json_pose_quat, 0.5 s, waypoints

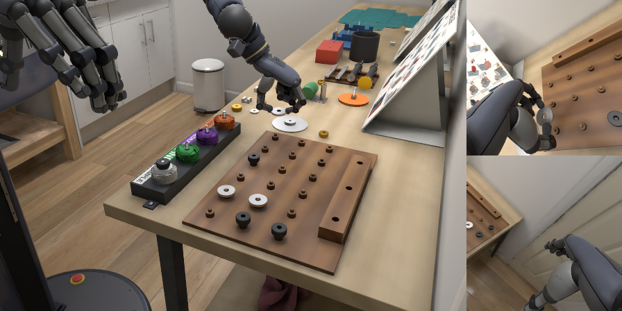R 439 -277 331, 0 0 -100, 100 0 0, 96, tips 15 -12 123, 21 106 124, 4 106 125, -13 107 122, -28 104 102. L 579 236 87, 1 0 -100, -100 -9 -1, 18, tips 16 -22 107, 17 -64 108, 7 -45 62, -10 -43 56, -22 -42 51. Base. Camera 703 -587 472, -24 83 -51, 96 27 -1
{"right": {"position": [0.439, -0.277, 0.331], "rotation": [0.001, -0.707, -0.707, 0.000], "gripper": 0.096, "thumb": [0.015, -0.012, 0.123], "index": [0.021, 0.106, 0.124], "middle": [0.004, 0.106, 0.125], "ring": [-0.013, 0.107, 0.122], "little": [-0.028, 0.104, 0.102]}, "left": {"position": [0.579, 0.236, 0.087], "rotation": [0.003, -0.740, 0.673, -0.003], "gripper": 0.018, "thumb": [0.016, -0.022, 0.107], "index": [0.017, -0.064, 0.108], "middle": [0.007, -0.045, 0.062], "ring": [-0.010, -0.043, 0.056], "little": [-0.022, -0.042, 0.051]}, "base": [0.000, 0.000, 0.000]}

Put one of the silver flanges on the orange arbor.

{"right": {"position": [0.440, -0.278, 0.331], "rotation": [0.000, -0.707, -0.707, 0.000]}, "left": {"position": [0.460, 0.248, 0.086], "rotation": [0.001, -0.739, 0.673, 0.001], "gripper": 0.002, "thumb": [0.015, -0.024, 0.105], "index": [0.018, -0.059, 0.106], "middle": [0.007, -0.044, 0.063]}}
